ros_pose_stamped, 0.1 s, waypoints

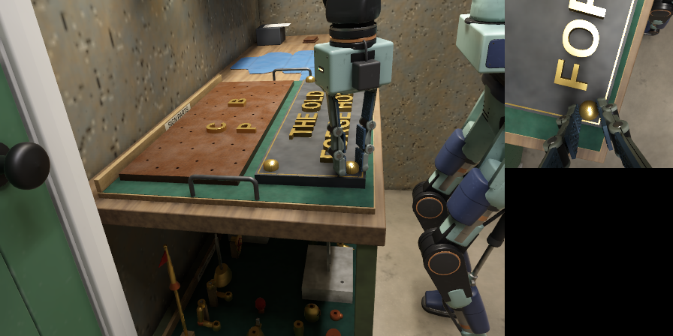R 340 484 902, 0 -1 -100, -88 -48 0, 25. Base. Camera 318 1087 1202, 26 -85 -46, -96 -25 -9
pose: {position: {x: 0.3403, y: 0.4841, z: 0.9022}, orientation: {x: 0.861, y: -0.508, z: 0.002, w: 0.004}}
gripper: {position: 0.0248}
base: {forward: 0.0000, left: 0.0000, turn_left: 0.000}

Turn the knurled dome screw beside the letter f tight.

pose: {position: {x: 0.3405, y: 0.4835, z: 0.9019}, orientation: {x: 0.565, y: -0.825, z: 0.006, w: 0.000}}
gripper: {position: 0.0160}
base: {forward: 0.0000, left: -0.0005, turn_left: 0.000}
